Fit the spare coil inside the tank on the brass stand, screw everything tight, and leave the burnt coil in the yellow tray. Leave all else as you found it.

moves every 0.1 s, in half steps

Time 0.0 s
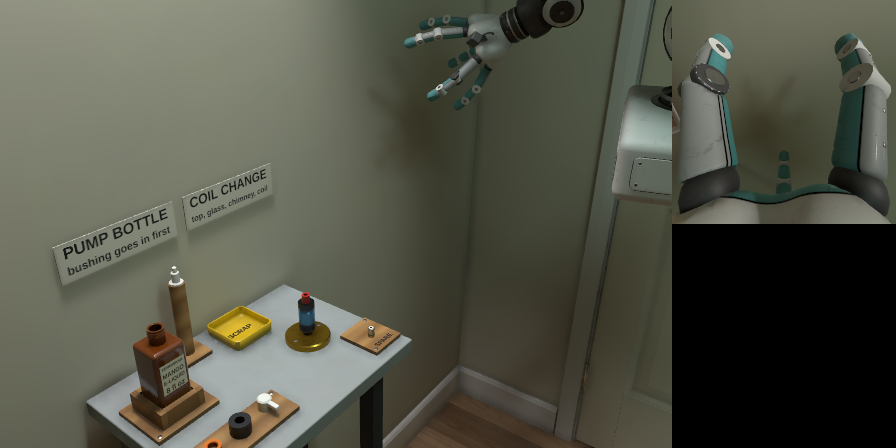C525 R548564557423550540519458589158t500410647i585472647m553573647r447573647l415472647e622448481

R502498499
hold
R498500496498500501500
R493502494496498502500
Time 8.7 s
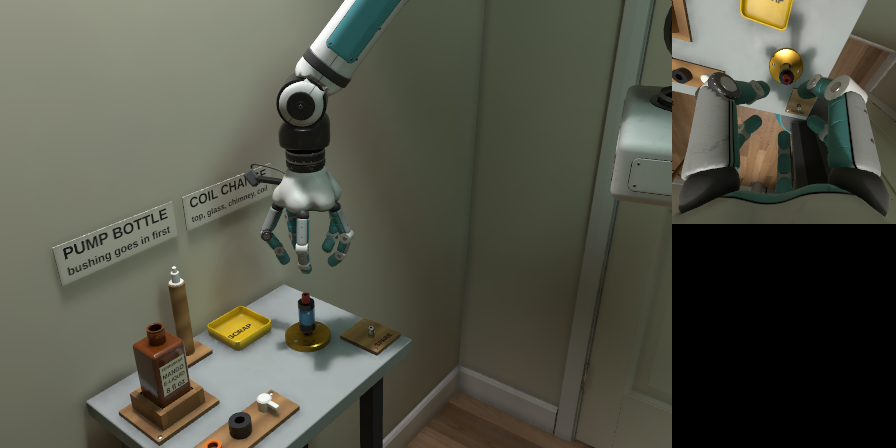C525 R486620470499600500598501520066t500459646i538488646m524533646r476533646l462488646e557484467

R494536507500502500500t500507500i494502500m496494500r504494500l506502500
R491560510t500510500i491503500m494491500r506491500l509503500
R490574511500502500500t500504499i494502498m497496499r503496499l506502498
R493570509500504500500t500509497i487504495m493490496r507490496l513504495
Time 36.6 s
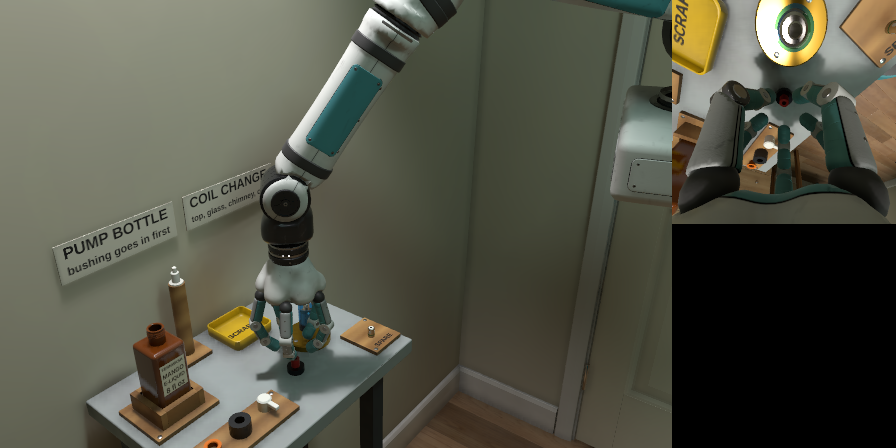C525 R479646452499600500547500412042t500471647i528491647m517523646r483524647l472491646e546508457

R511432545500538500500
R516452572500538500500
R518480586500538500500
R516504582500538500500
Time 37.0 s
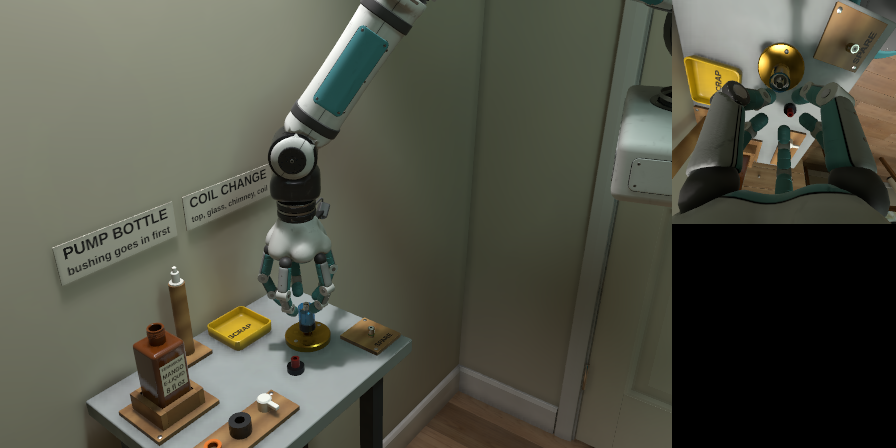C525 R482639467499600500519500402042t500471647i527491647m517523646r483524647l472491646e549498465

R512526554500538500500
R506540524500536500500t500502500i499501500m499499500r501499500l501500500
R502538506500522500500t500501500m500499500
R503528501500508500500t500504498i495502498m497495498r504495498l505502498
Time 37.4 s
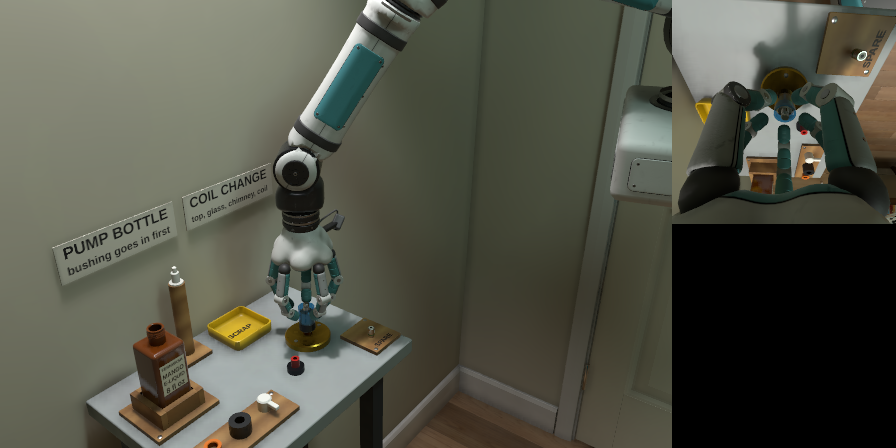C525 R483647472500600500498500400040t500472647i526492646m516522646r483523647l473491646e547503469

R503514501t500501500i499500500m500499500r501499500l501500500
Rt500504500i497501500m498497500r502497500l503501500
Rt500503501i497501501m498498501r502497501l502501501
Rt500504500l503501500
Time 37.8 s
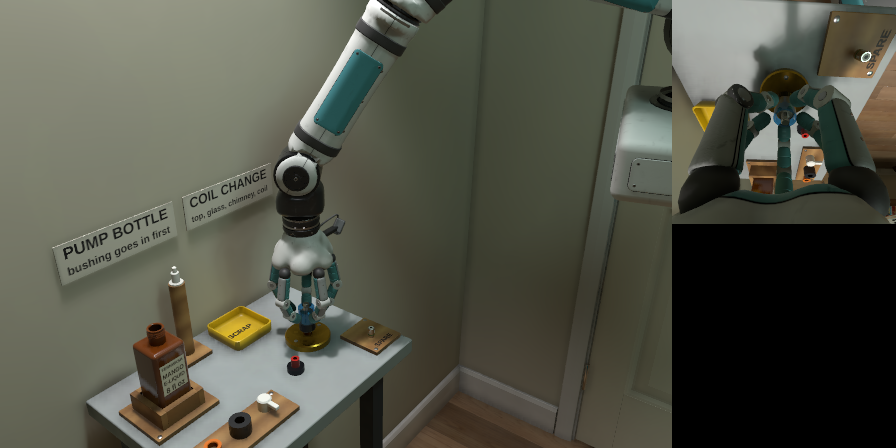C525 R483648472499600500498500400032t500476647i523493647m514519647r486519647l476492646e547505469

Rt500505500i496501500m497497500r503496500l504502500
Rt500505500i495502500m497496500r503496500l504501500
R503496501t500505500i495502500m497496500r503496500l504501500
R503486501t500499500i499500500m500499500r500499500l504501500
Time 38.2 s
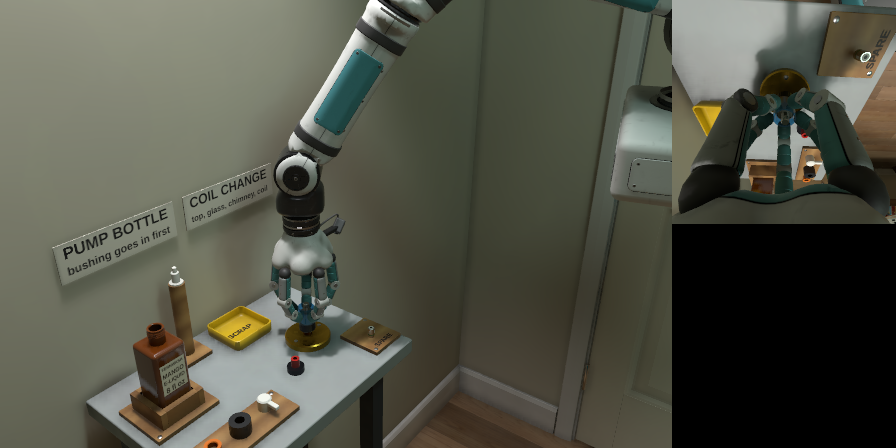C525 R483647472500600500498500400025t500480647i520494647m512517647r488517648l480493646e547505469

R503474501t500499499i500500499m500500499l504502500
R503458501500514500500l504502500
R504446498500530500500t500505498i494502497m497495497r504495497l503501498
R520452476500536500500t500508498i489503496m494491496r507491495l507502496
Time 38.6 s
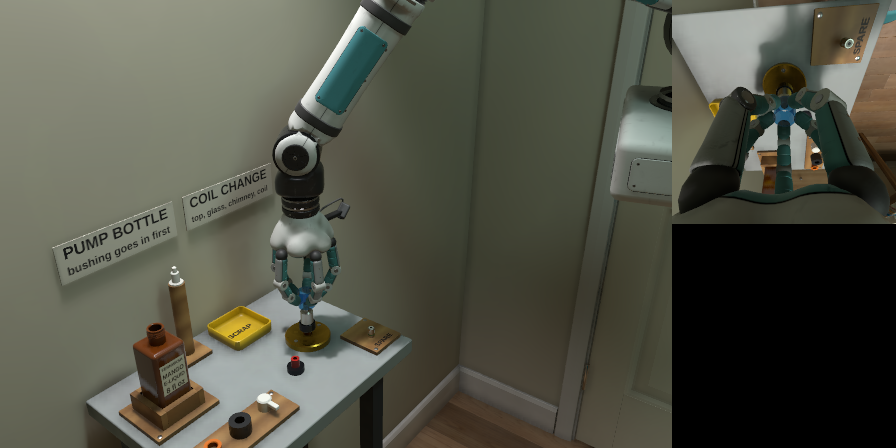C525 R483638472499600500483500401024t500480646i520494647m512517646r488516647l482494647e549499469

R541468448500538500500t500508497i488504495m493490495r507490495l508503495
R552498434500538500500t500508497i488504495m492490495r507490495l509503495
R552528434500538500500t500509496i487504493m492490494r508490494l510503494
R540558450499538498500i486504493m492489493r509489493l511504494
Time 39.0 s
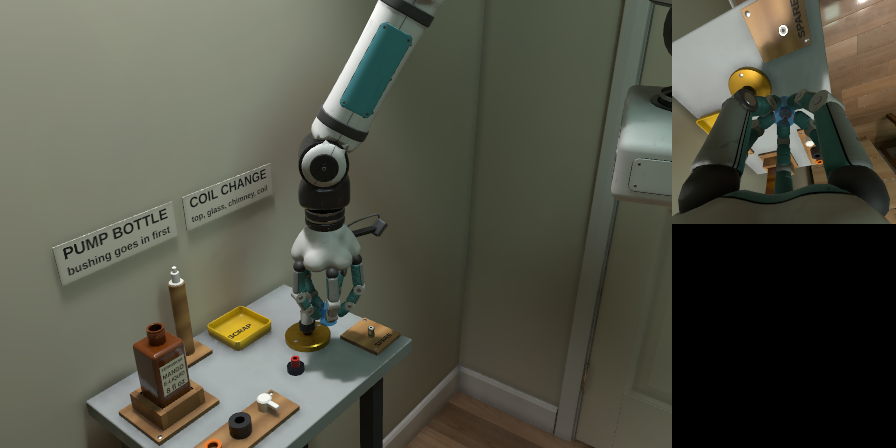C525 R494641458499600501456500410023t500481647i519494647m512516647r488515647l482494646e552493462

R524576470499538498500t500509495
R512570488498538501500
R506552498499536503500l510504495
R504534500500524500500
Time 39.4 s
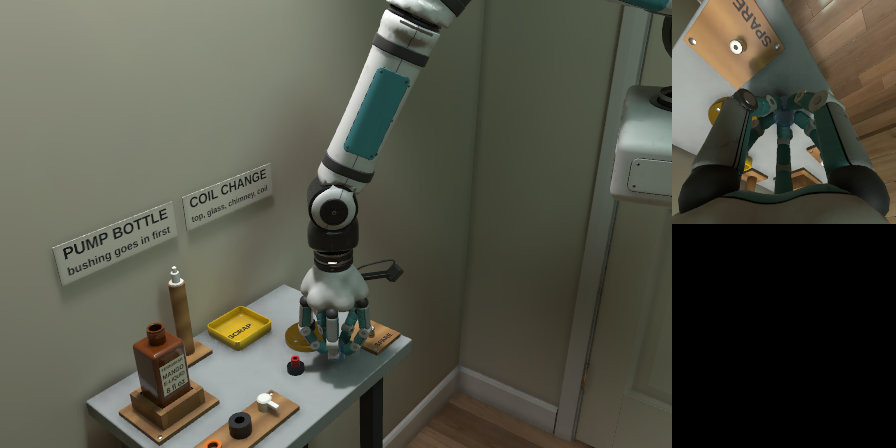C525 R496655455500600500433500426023t500481646i519494647m512516647r488515647l482494646e547503459

R503520501500510500500
R501508502
hold
hold
Rt500505498i491502496m495493496r506494496l506502497
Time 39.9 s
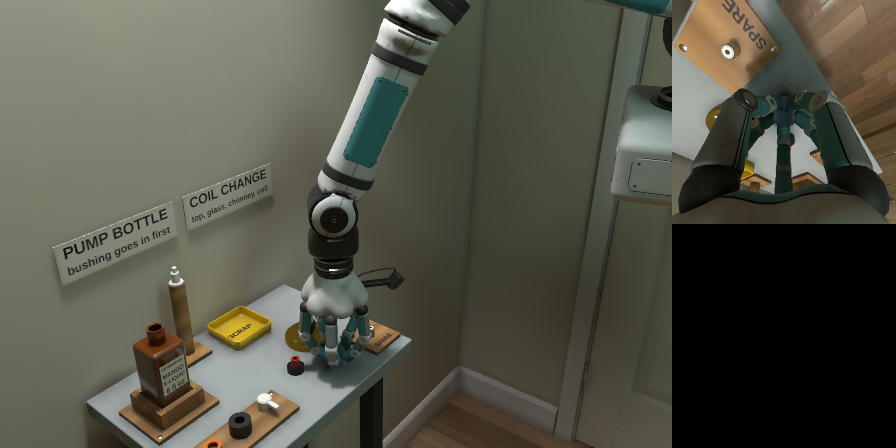C525 R496657455500600500431500427022t500481646i519494647m512516647r488515647l482494646e547505459

Rt500501499i498500499m499499499r501499499l501500499
Rt500499500i501500500m500501500r499500500l499500500
Rr499500500
Rt500499500i501500500m500501500r500501500l499500500
Rt500499500m501501500r500501500
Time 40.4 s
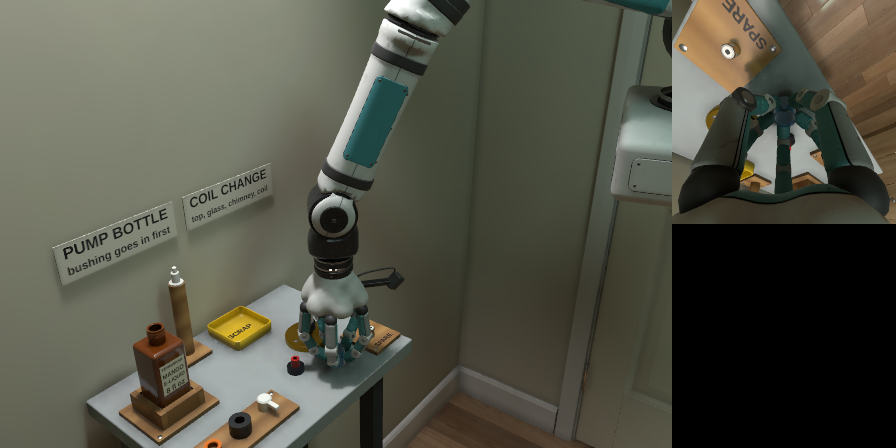C525 R496657455500600500431500427027t500479646i521494647m513518647r487517647l481494646e547506459

Rt500496500i504498500m502503500r498504500l496499500
Rt500492500i507497499m504506499r495507499l492497500
R502496499t500492500i507497499m504506499r495507499l492497500
R502486499m503504500
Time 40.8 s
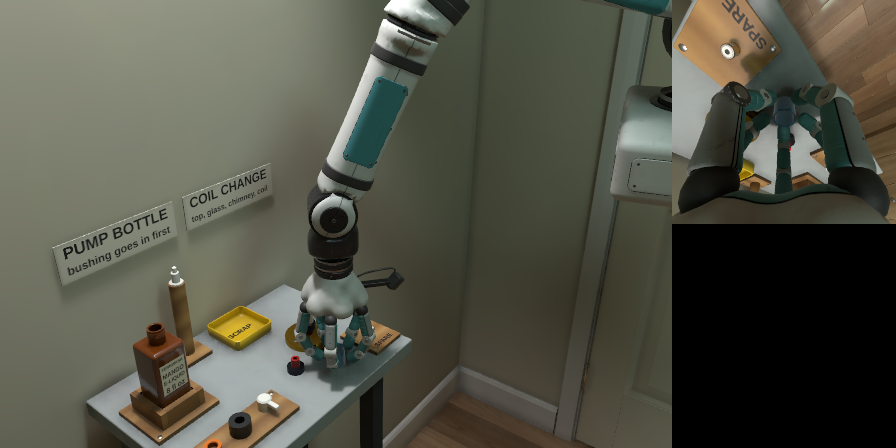C525 R496657455500600500431500427041t500472646i527491646m516523646r483523646l474492646e547506459

R503476501500502500500t500501500i499500500m500499500r501499500l500500501
R503464501500514500500t500505499i494502499m497495499r504495499l505502499
R502454504500530500500t500501500i500500501m500499500r501500500l500500501
R496440511500538500500t500501500i499501500m499499500r501499500l501500500
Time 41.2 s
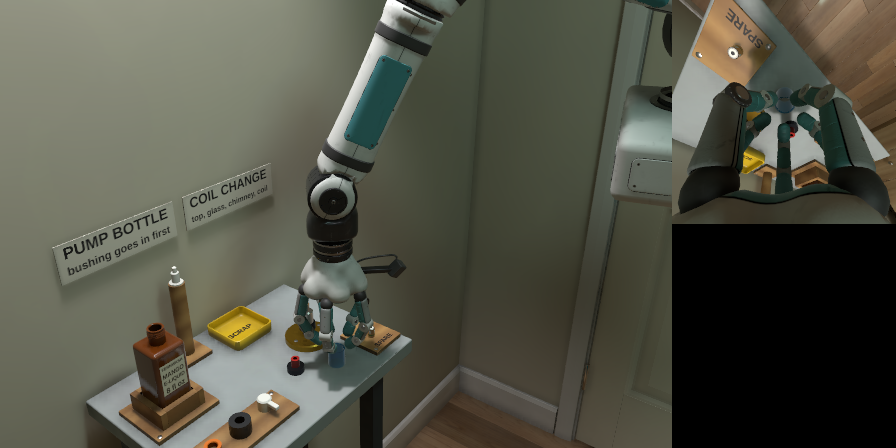C525 R495648455500600500421500439036t500474646i525492646m516521646r485521646l475492646e549500459

R488430523500538500500t500504498i494502497m496495497r504495497l507502497
R471442543498538501500t500500501i499500500m500500501r500500501l501500500
R457466562498538501500t500502500i496501499m498498499r502498499l504501499
R453494568500538500500t500498502i503499502m502503502r498502502l497499502
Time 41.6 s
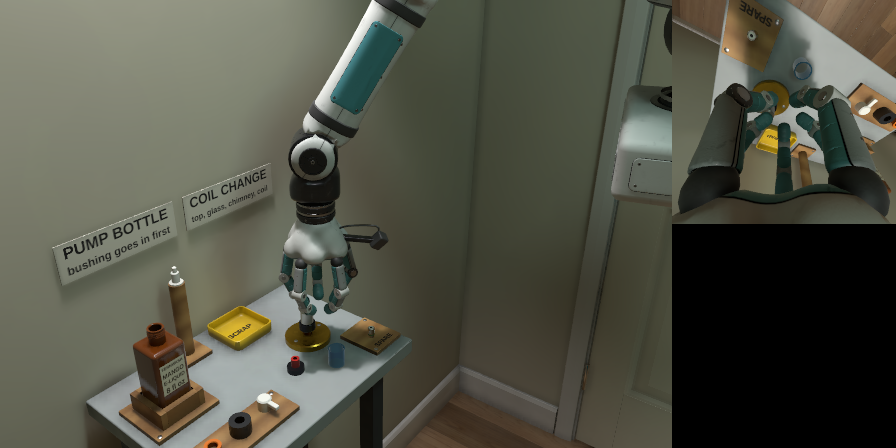C525 R488638466499600500407499464032t500475646i522493645m514519645r486519646l478493646e551494465

R459518561500538500500t500499500m501502501l497499501
R476536536500538500500
R492542512500536500500t500502500i499500500m500499500r501499500l501500500
R501536502501522502500t500501499i498501499m499499499l502501499
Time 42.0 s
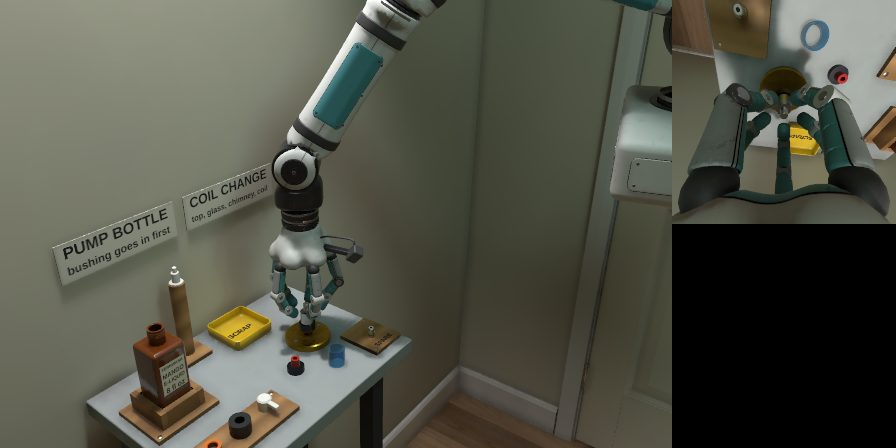C525 R483646472500600500400500491034t500475646i524492647m515520646r485520647l476492646e547503469

R503526501501512502500t500506497i491503496m495493496r506493496l509503496
R503514501501532502500t500501500i499501500m499498500r501499500l501501500
R504504500500564500500t500504499i495502498m497496498r503495497l505502498
R504498500500580500500t500508497i489503495m494491495r507490494l510503495
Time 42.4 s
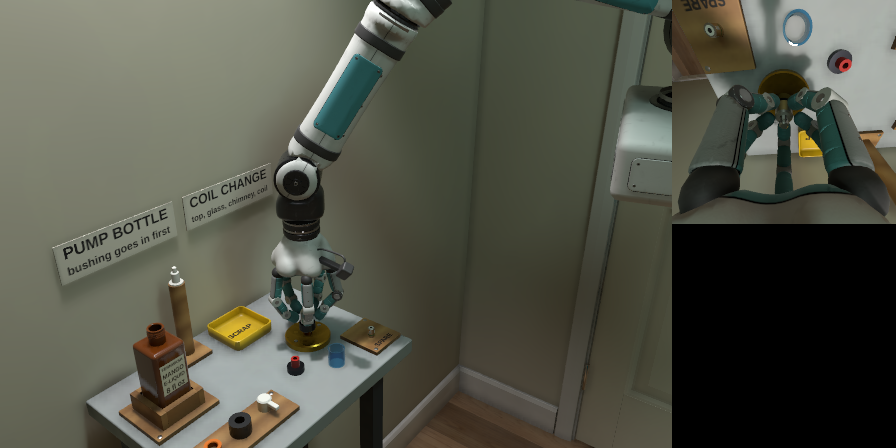C525 R483649472500600500403500525024t500479645i519494645m512516644r489515644l481494644e546506469

R503498501500584500500t500498502i502499502m501502502r498502502l498499502
R503498501500584500500t500499501i500500501m500501501r499501501l500500501
R503496501498580501500t500497502i503501502m502504503r497503503l497498502
R502498499499552503500t500505498i493503497m496495497r504494497l507502497
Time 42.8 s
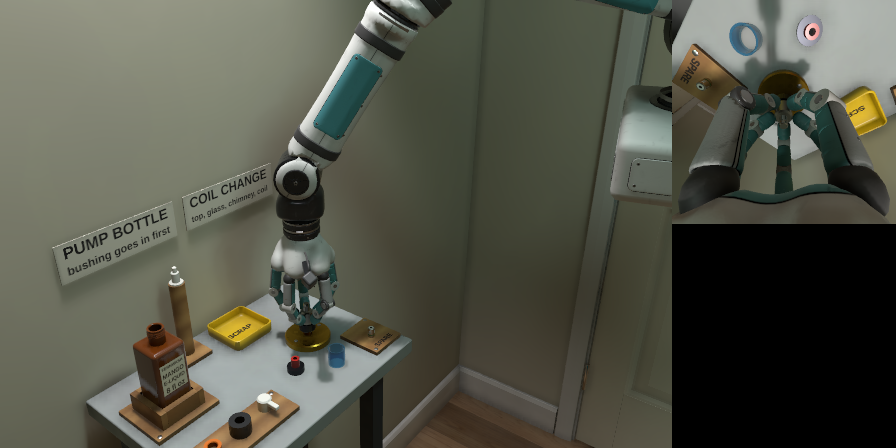C525 R483649472500600500434500575024t500479646i519494646m512516645r488516645l482494645e546506469

Rt500511494i485505491m491488492r509488492l514504492
R503498501500502500500t500501501i500500501m501500501r500501501l497499501
Rt500498501i499500500m502502501r500500501l500499500
R503496501500500500500t500505498i491503496m497495497r505494496l509502496
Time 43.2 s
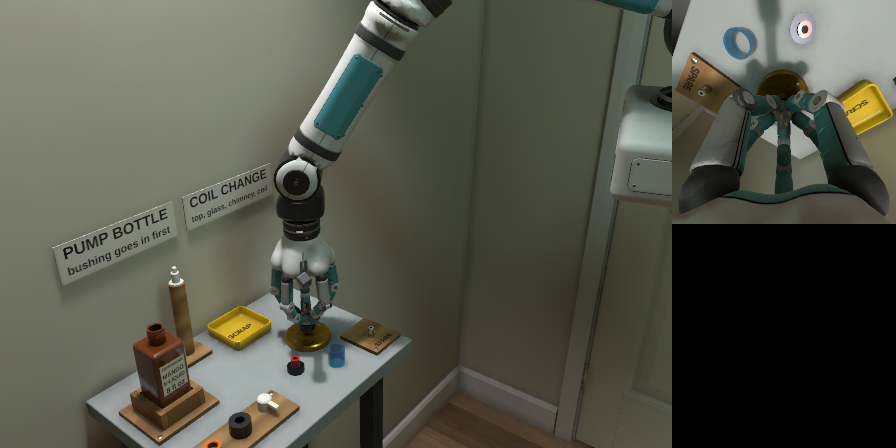C525 R483649472499600500436500577020t500481646i517495645m511514645r490514645l482494645e546506469

Rt500511493i484505490m491488491r510487490l517505490
Rt500508495i488504492m493491494r507490493l512504493
Rt500507496i488504493m495492495l511503494
Rt500506497
Rt500507497m495492495l512503494
Ri487505493
R501494502t500508496i487505492m494491494r507490493l513503493
hold
Ri486505491r507489493l514503492
Rm494490494
Rt500509495i485505491m493490494r508489493l515503492
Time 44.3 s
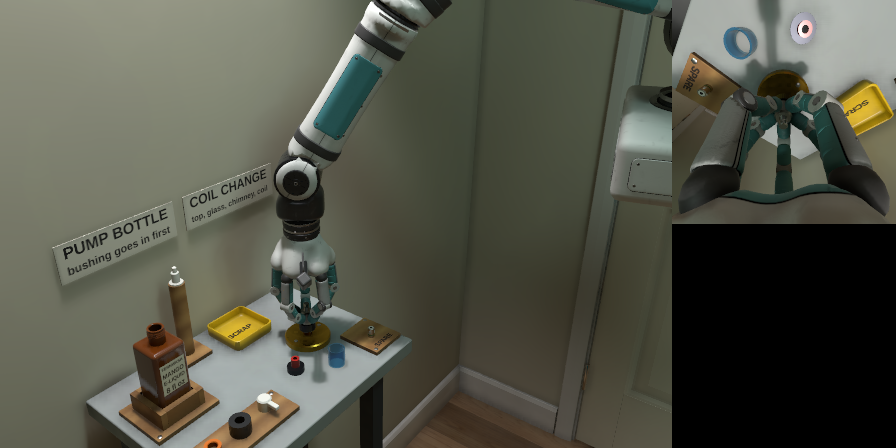C525 R483649472500600500436500577016t500483645i515495645m509512643r491512644l484495644e546506469

R503496501500480500500i485506490m493490493r508489492l515504491
R502496499500438500500i484506490m493489493r508488492l516504491
R503496501500408500500t500510494m493488492r509488491l516505490
R503494501500398500500t500511493i483503489m494486491r512488490l517507489
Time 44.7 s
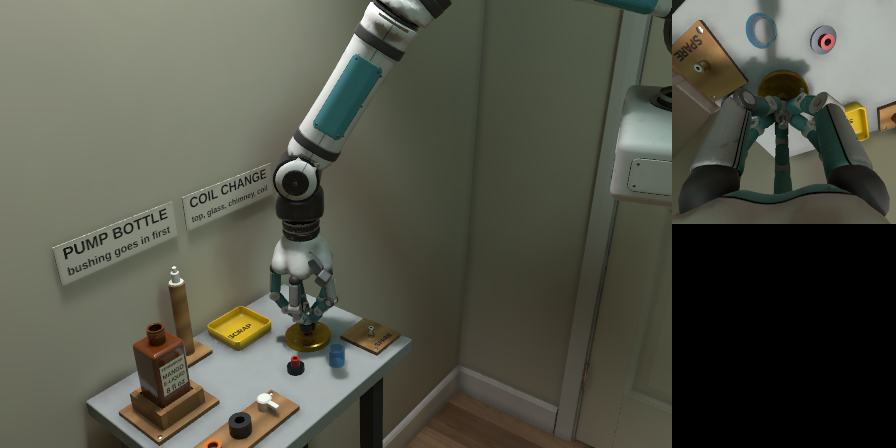C525 R483650472500600500411500546016t500483645i516499644m507514643r488510644l486492644e546506469

R503494501501396502500i482500489r515490490l515511489
R501494502501394502500t500511494i481496490m498484491r516492490l513514490
R501494502500394500500i481493490r517493490l511517490
R502494499500394500500i479491490m501482491r517495491l509519491
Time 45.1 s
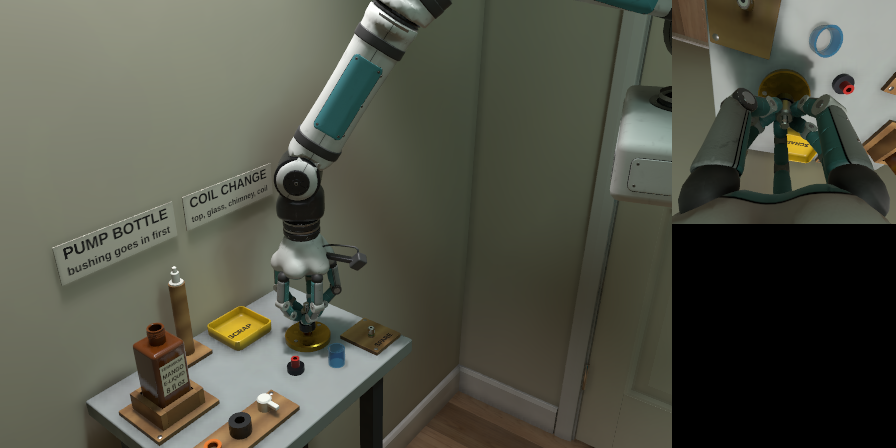C525 R483650473500600500405500469015t500483644i517502644m505514643r489509643l488490643e546506469

R502494499500394500500i478491489l508519491
R503496501502396499500i478496488m494484490l511514491
R504496500502396499500i479500488m490486490r510490491l513506492
R503494501501396502500i481508488m487489491r505486492l513496494
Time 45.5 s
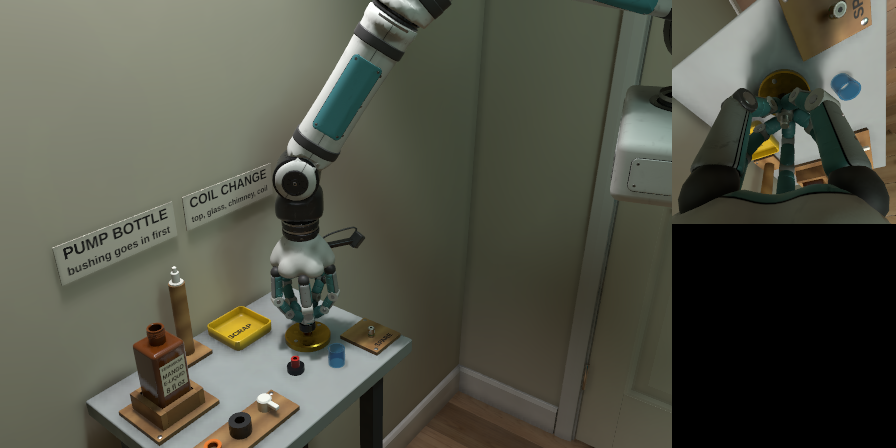C525 R483649472500600500456500410017t500483644i514489644m514509643r497515643l486504642e546506469

R503494501500396500500i483511488m486490490r504485492l513493494
R503494503500396500500i483511488r504485492l514493493
R502496504500396500500
R502496504501396502500i483510488r507486490l516495491
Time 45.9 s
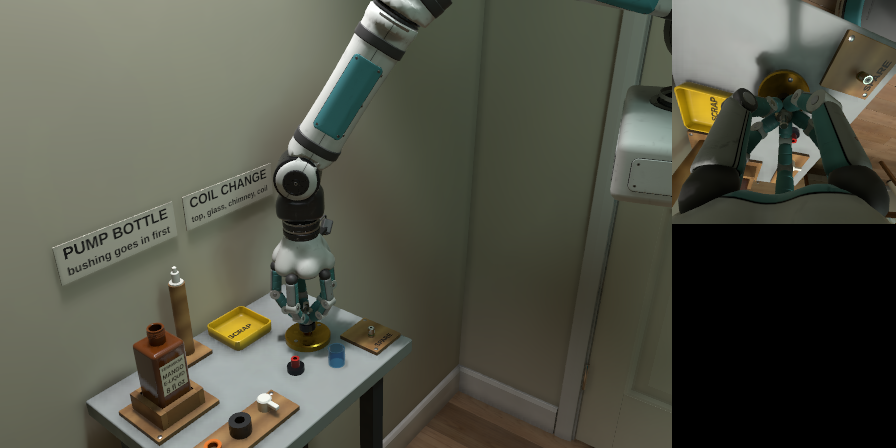C525 R483649472500600500533500405016t500483644i515492645m511512644r493513644l485499644e546506469

R499496503501396502500
R499496503500396500500
R499496503500396500500
R499496503500418500500i483509488l517496491
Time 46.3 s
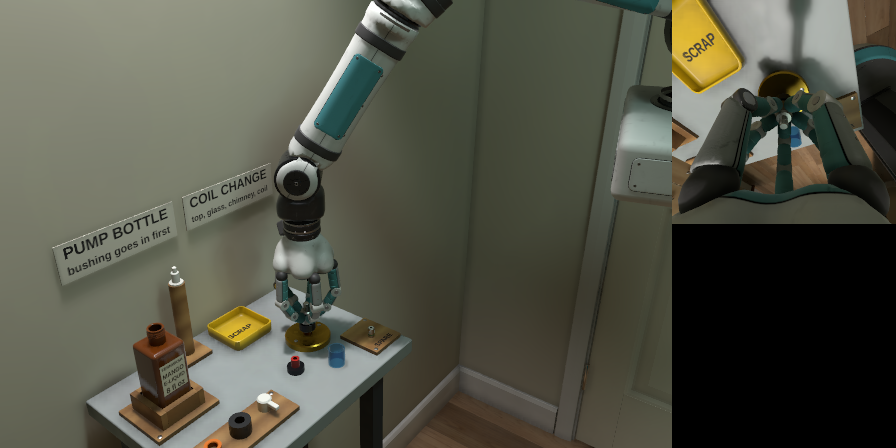C525 R483649472500600500590500457016t500483644i515494645m510512643r491513644l484498644e546506469

R499496503500460500500
hold
Rm490487490r511487490l518496491
hold
Rt500505498i491504495m495493496r506493496l509499496
Rt500501500i499500500m500499500r500499500l500501500
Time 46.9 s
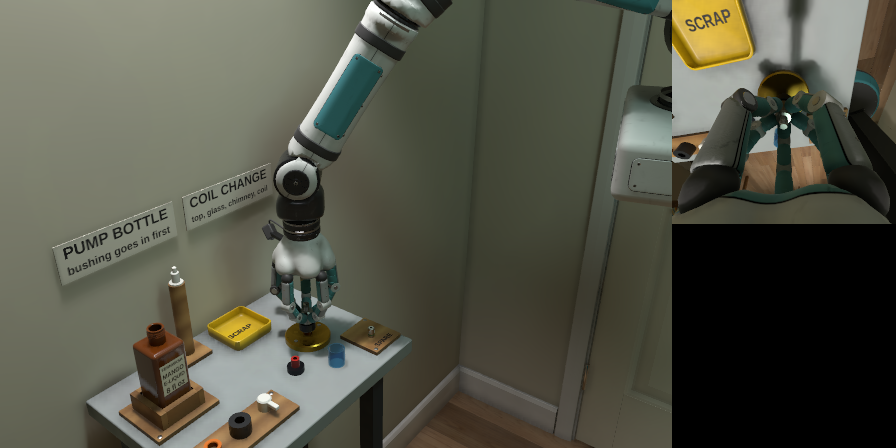C525 R483649472500600500597500474016t500483645i515495644m510513644r491513645l484497644e546506469

Rt500499500i501500500m501500500r499500500l499500500
Rm500500499r500500499
R501498502501526502500
R501498502501568502500
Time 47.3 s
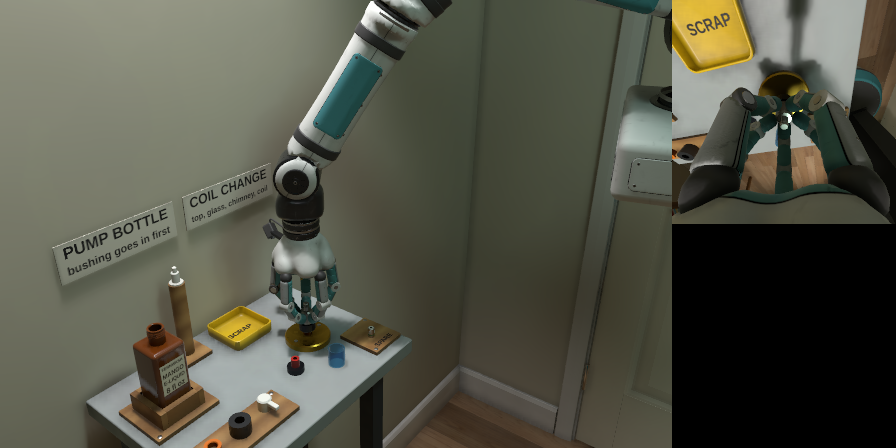C525 R483649472500600500594500467020t500482645i517494645m511515644r490515645l482498644e546506469

R501498502498596501500l501499499
R503498501498604501500
R503498501500606500500r500497499l501499499
R502498499500608500500m498498499
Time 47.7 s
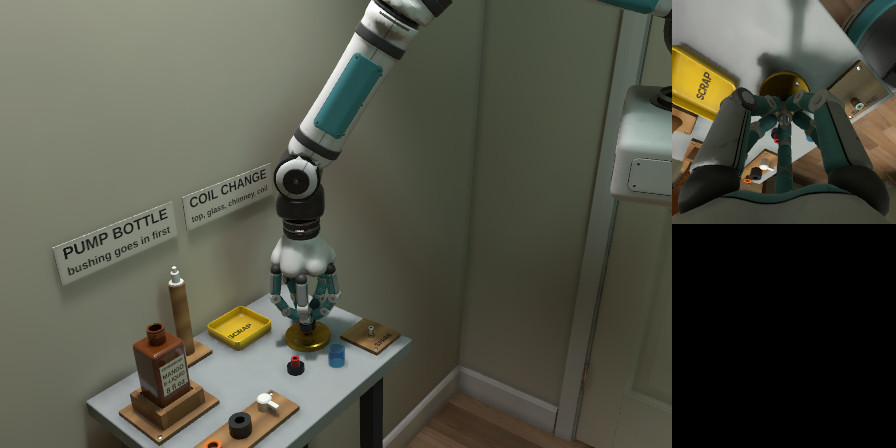C525 R483649472500600500547500412021t500482645i517494645m512514644r490516645l482497644e546506469

R500498500500606500500r500496499
R501496502500604500500i499501499m497498498r500496498
R503498501501604502500
R503498501501604502500
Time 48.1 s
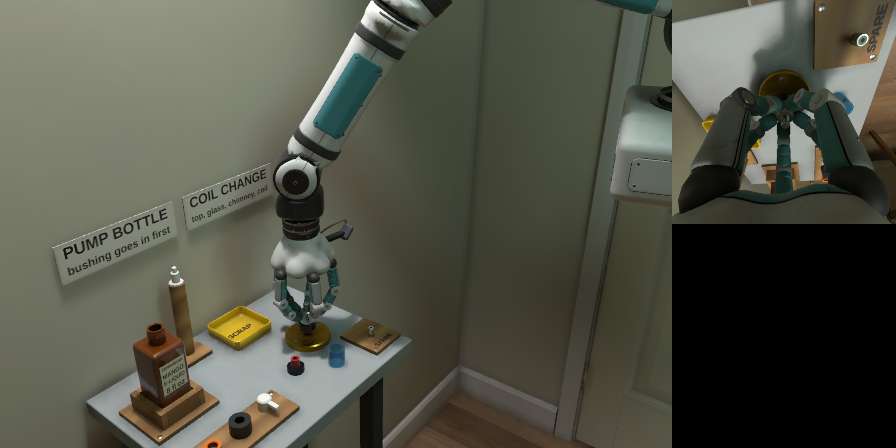C525 R483649472500600500469500405020t500482645i517493645m512514644r489513644l483496643e546506469

R503496501498604501500i498502499
R501496502498604501500m497498499r501498499l500500501
R501498502500606500500
R503498501500606500500i497503498m496498498r502498499
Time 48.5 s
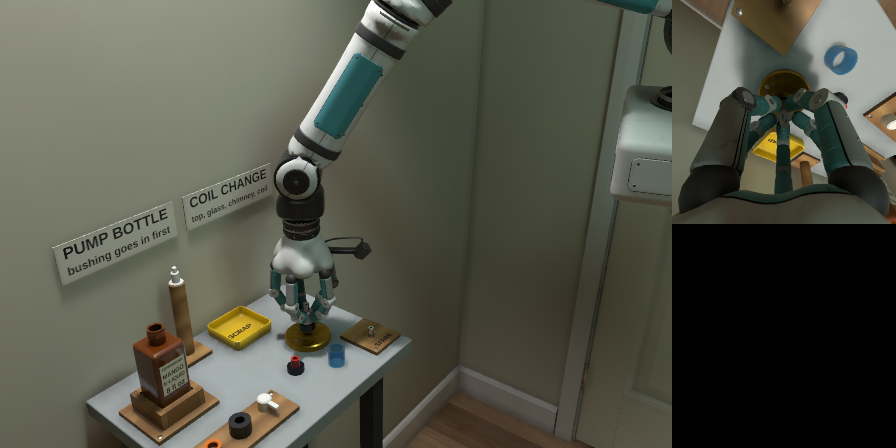C525 R483649472500600500410500456019t500482645i517493645m511514644r489513644l483496644e546506469

R503496501498604501500
R503496501498604501500t500501499r502499499
R503498501500604500500i497503498l501501499
R503498501500604500500
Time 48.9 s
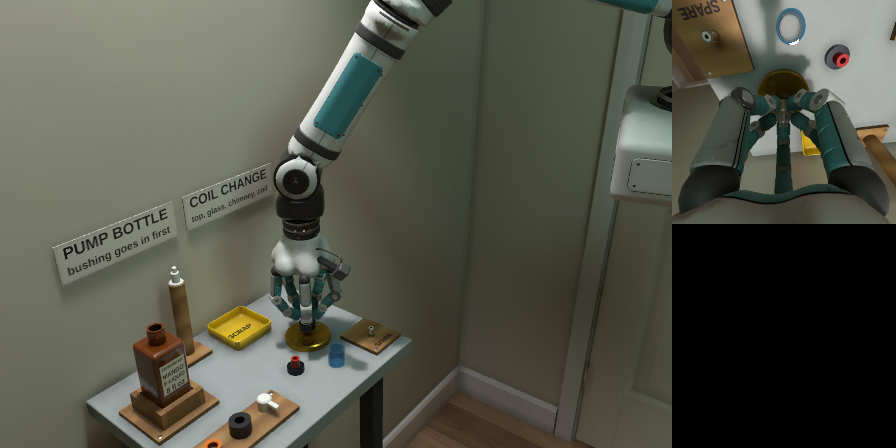C525 R483649472500600500406500533019t500481645i517494645m510513643r490513644l482496645e546506469

R503498501500604500500t500502499m498498499r502499499
R503496501498604501500i497502498
R502496499499604503500
R503498501500604500500i497502499l502499499
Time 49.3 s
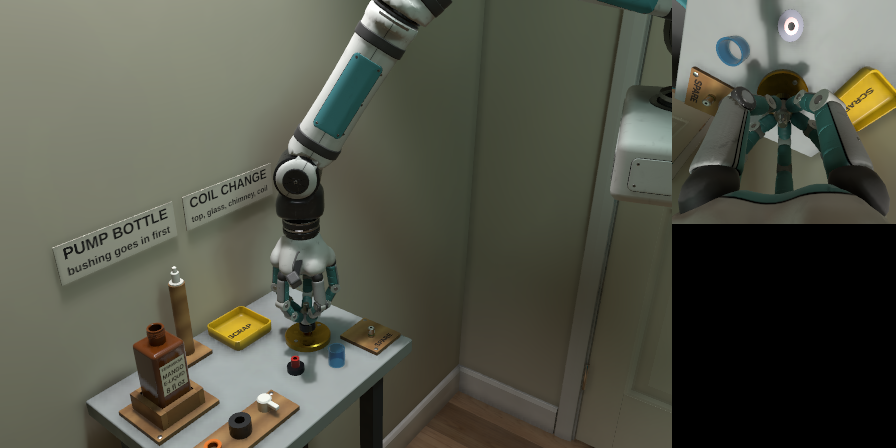C525 R483649472499600500457500590018t500481645i516495644m510513643r491514644l481498644e546506469

R503498501500604500500m499499499
R503498501500606500500l504498498
R504498498500604500500t500503499r499497499
R502498499500604500500i498501499
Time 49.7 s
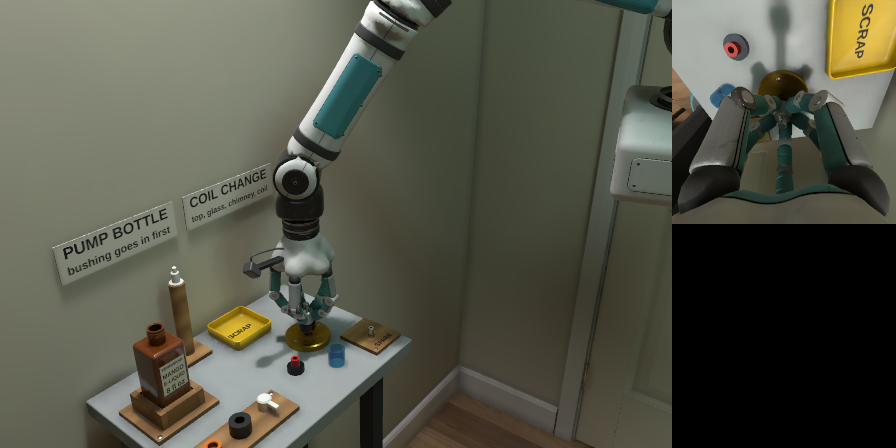C525 R483649472500600500534500594019t500482644i516495644m510513643r492515644l481498644e546506469

R502496499499604503500i498500500m499500500l504498499
R503496501499604503500t500498501i501500501m500504502r498499500l500496501
R503496501500606500500t500500501i497502499m498500500r501495498l503498499
R503498501500596500500t500503499i493503496m495495497r504492496l507502497
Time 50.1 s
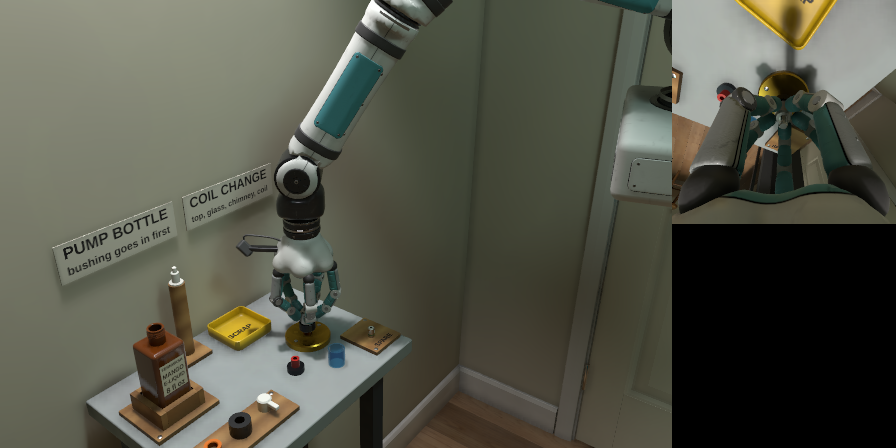C525 R483649472500600500591500541021t500482645i516494645m511515644r490516645l482495645e546506469

R503498501500556500500t500505497l508502496
Ri493503496r504492496
R500498500t500502499i496504497m497498498r501493497l505500498
Ri495504497m496497498r502492497l507500497
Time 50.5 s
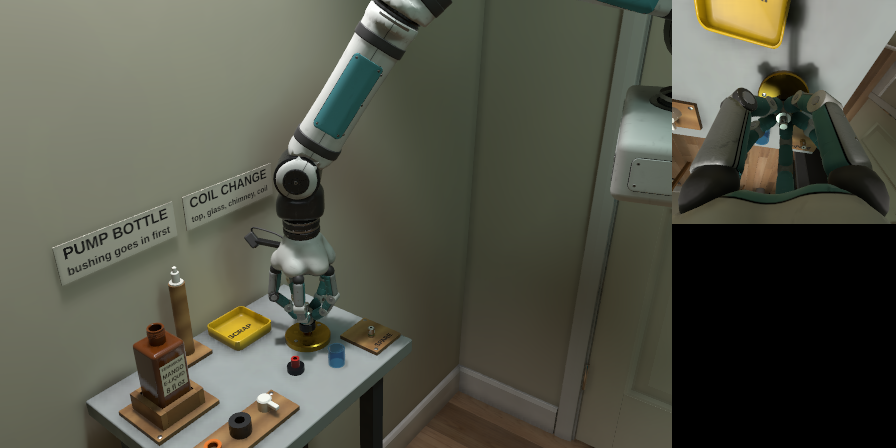C525 R483649472500600500598500517018t500483644i514494644m511513644r492516644l483496644e546506469

R500496500500490500500t500503499i494505496m495496497r502491496
R500496500500452500500
R500498500501414502500
R502498499501398502500i494503496
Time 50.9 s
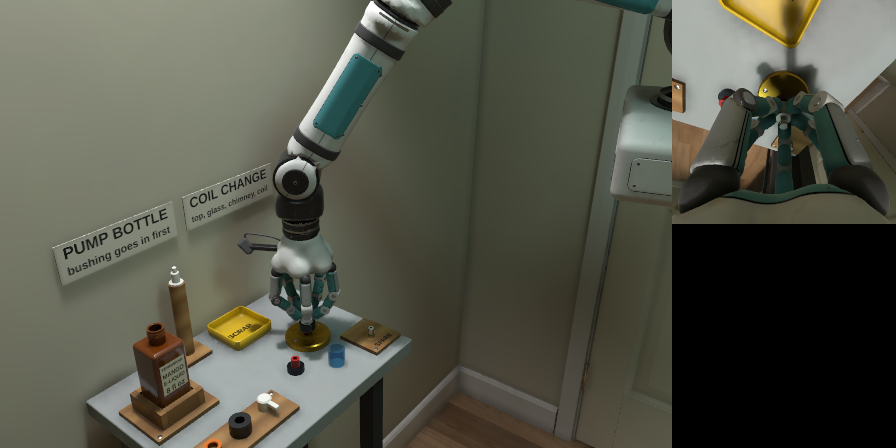C525 R483649472500600501587500549018t500483644i515497644m509514644r490514645l484493644e546506469

R503496501500394500500i493500496m498494497r505493495l506504496
R503496501500394500500r507494496l505506497
R503496501500396500500i492499497m499494497l505507497
R503496501500396500500r506494496
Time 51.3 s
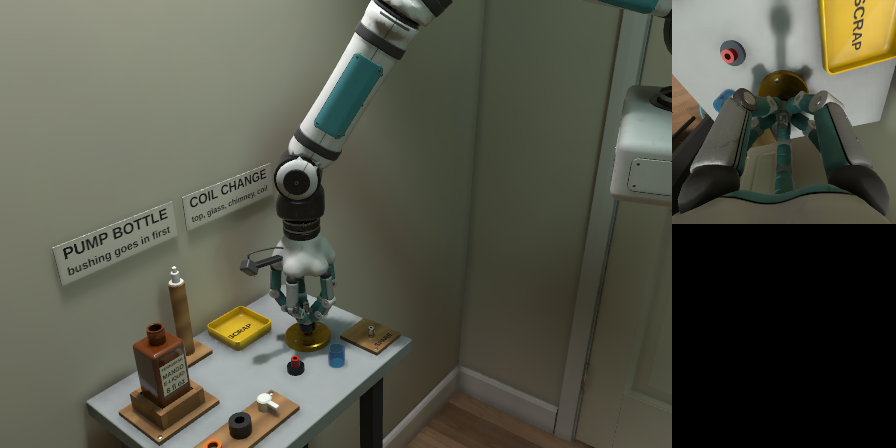C525 R483649472500600501526500597018t500483645i515495644m509513644r490514645l484494644e546506469

R501498502500394500500
R501498502500396500500i492501496l506505496
R501498502500396500500
R501498502500396500500r506494496
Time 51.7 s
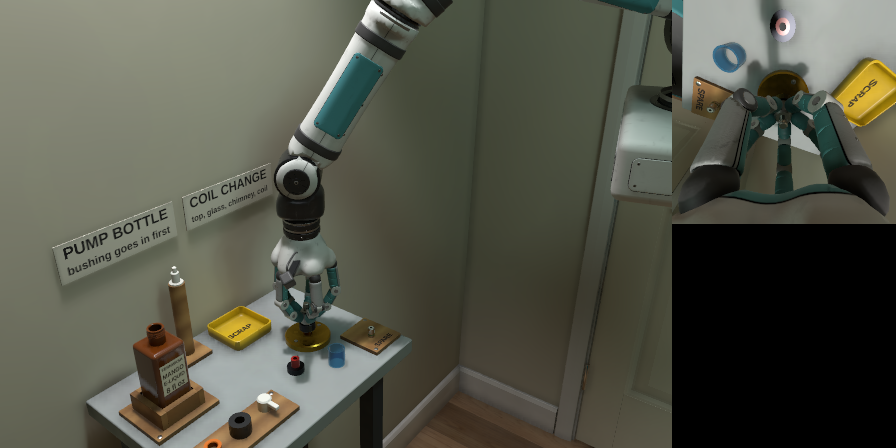C525 R483649472500600500449500586017t500483645i515495644m510513644r491514645l483494644e546506469

R501496502500396500500
R501496502500396500500i492501496
R501498502500396500500
R501498502500396500500
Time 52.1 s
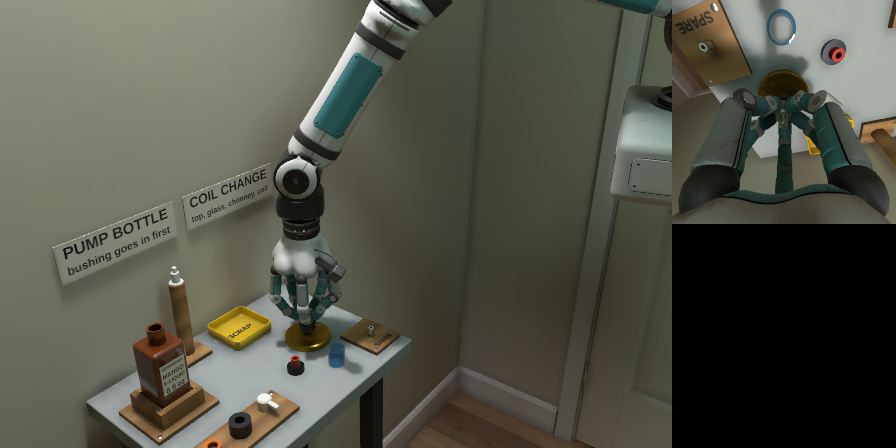C525 R483649472500600500403500524017t500483645i515494645m510512644r492514644l484494644e546506469

R501496502501396502500
R501496502501396502500
R501498502502396499500
R501498502502394499500
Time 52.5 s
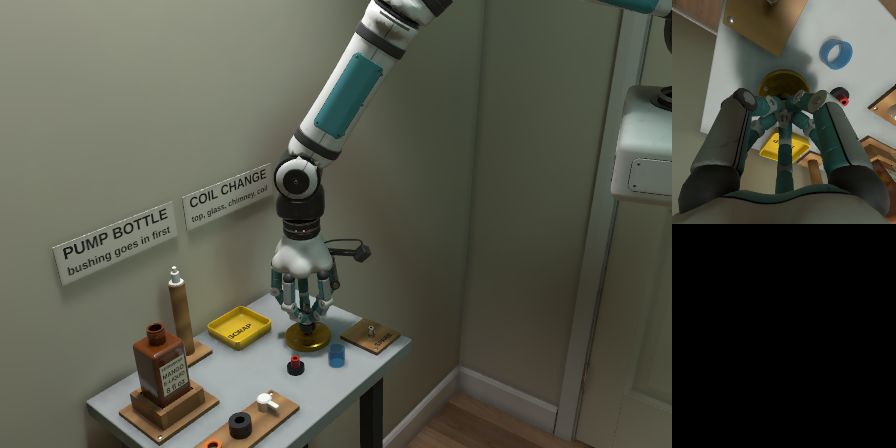C525 R483649472500600500415500448017t500483645i516494645m511512644r492514644l484495644e546506469

R501496502500394500500
R501496502501396502500i491501495m496497498r504495496l505504497
R501498502501396502500
R501498502500396500500r503494496
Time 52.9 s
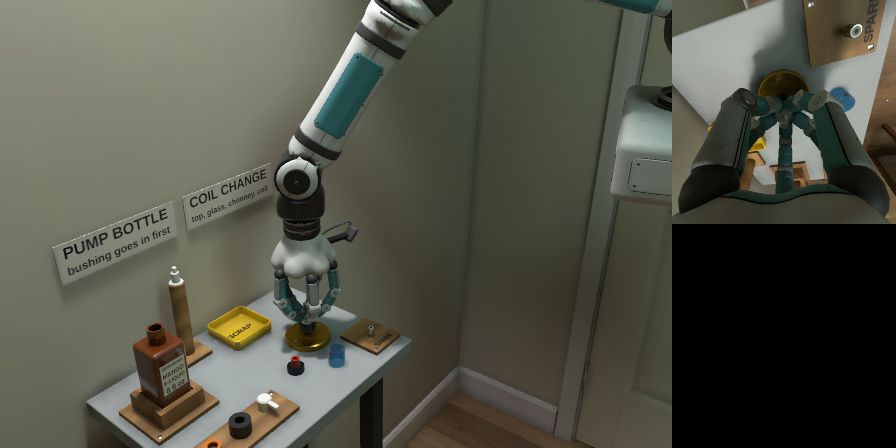C525 R483649472500600501478500402018t500483645i516494645m511513644r492515644l484495644e546506469

R501496502500396500500m496496497
R501496502500396500500
R501496502500396500500m496495497
R501496502500396500500t500502498i492501496m497496497r503495497l504503497
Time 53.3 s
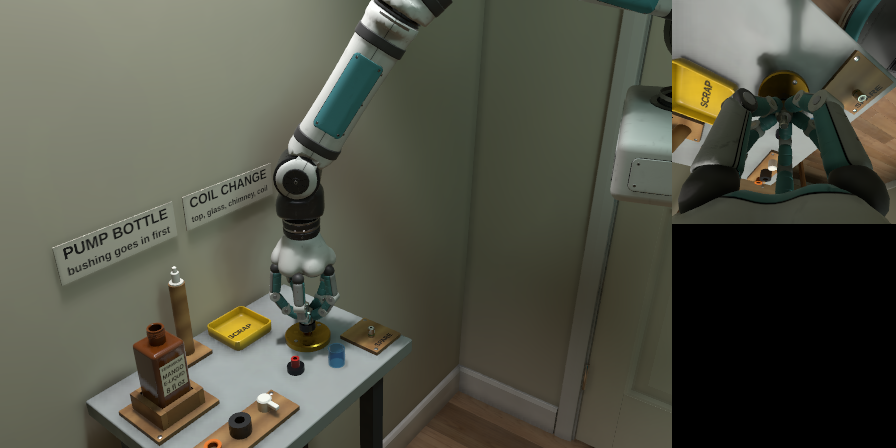C525 R483649472500600500554500416018t500483645i515494644m510513644r492515644l484495644e546506469

R501496502501396502500t500501500i497500499m499498499r502498499l502501499
R501498502499396503500t500499500i501500500m501500500r501500500l500499500
R500498500500426500500r500501500
R501498502500470500500m500500499l499500500
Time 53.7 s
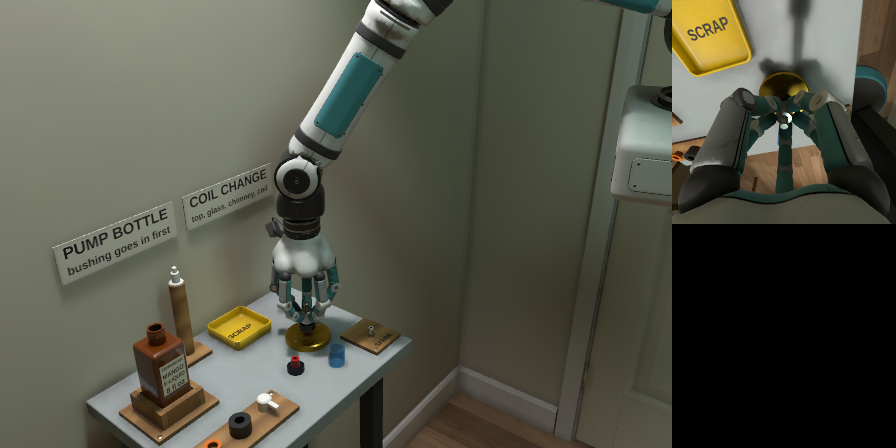C525 R483649472500600500596500471020t500482645i517494645m511514644r491516645l483494644e546506469

Rm500500499
hold
R503498501500502500500m500499500r501499499
R503498501500532500500m500498500r501498499
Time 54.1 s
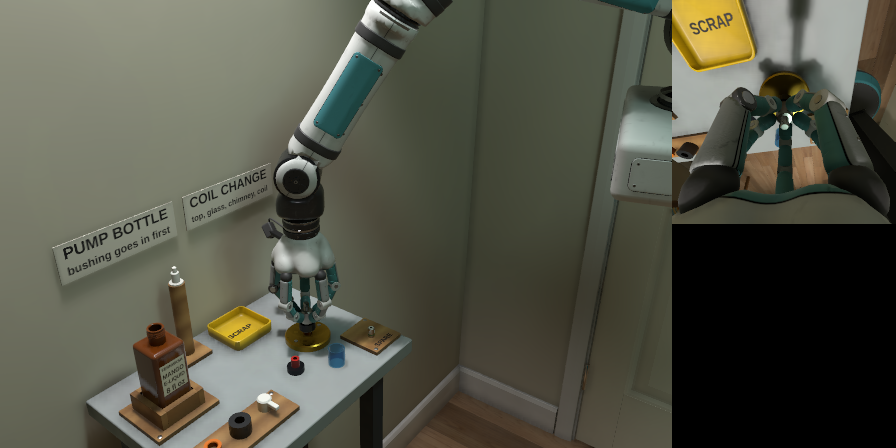C525 R483649472500600500596500473022t500482644i517494645m512515644r491517645l482495644e546506469

R503498501500574500500
R503498501500598500500m499498500l501501500
R502498499500604500500
R502498499500604500500m498499499r500497499
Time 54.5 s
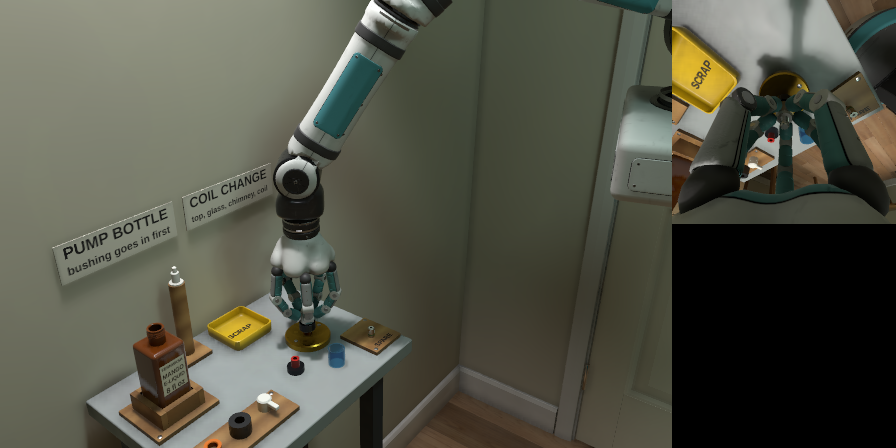C525 R483649472500600500559500419021t500482644i517494645m512514645r491517645l483495644e546506469

R503496501499604503500
R503496501499604503500
R501498502500604500500m497499499r501498499
R500498500500604500500m497499499
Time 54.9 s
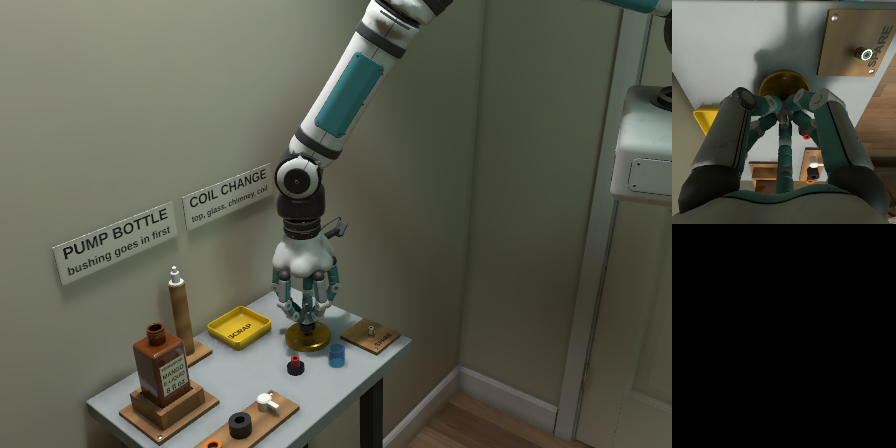C525 R483649472500600500484500401020t500482644i517493645m512514644r491516644l483496644e546506469

R502498499500604500500
R503498501498604501500
R503498501498604501500i498501499
R503496501500604500500m497499499
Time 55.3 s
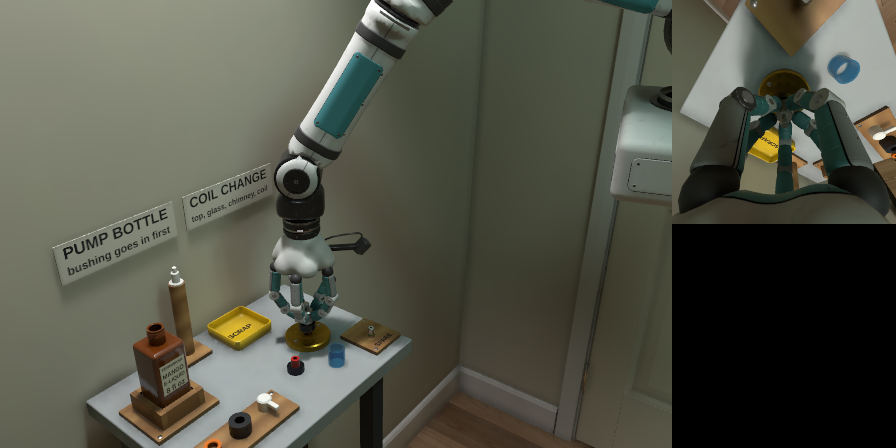C525 R483649472499600500419500442020t500482645i517493645m511514644r491515644l483496644e546506469

R503498501500604500500i498502499
R503498501498606501500
R503498501498606501500i498502499l501499499
R501498502500604500500r500500499
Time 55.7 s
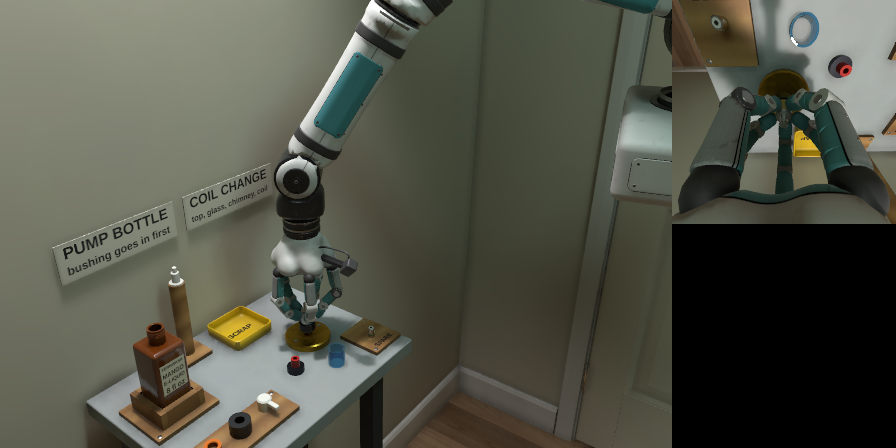C525 R483649472500600500402500518019t500481645i517493645m510514644r491515644l483496644e546506469

R501498502500604500500i498502499m499499499l502499499
R503496501500604500500
R503496501500604500500t500502500m500500499
R502498499499604503500r500500501
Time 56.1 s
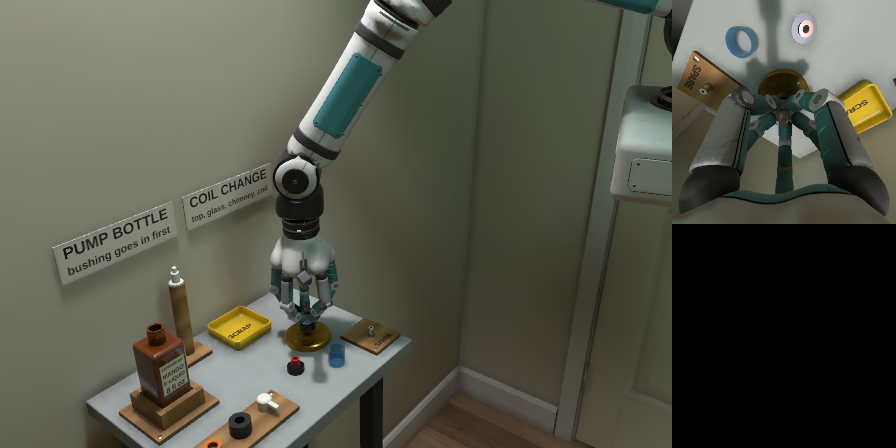C525 R483649472500600500444500583020t500481645i517493645m510514644r491515643l483495644e546506469

R502498499499604503500t500502499m500500499l503500499
R501496502500604500500r500500501
R501498502500604500500m501499500
R503498501500604500500l504500499
